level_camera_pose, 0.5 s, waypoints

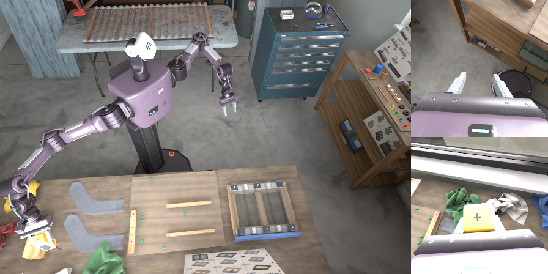R -654 1108 219, 24 77 -60, -92 0 -38, 42. L 178 1199 1043, 20 93 -32, -87 1 -50, 62. Base. Camera 1404, 1 82 58, 100 -2 0
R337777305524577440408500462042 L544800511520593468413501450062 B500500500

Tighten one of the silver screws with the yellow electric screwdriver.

R386778297540576449421500438032 L545800511
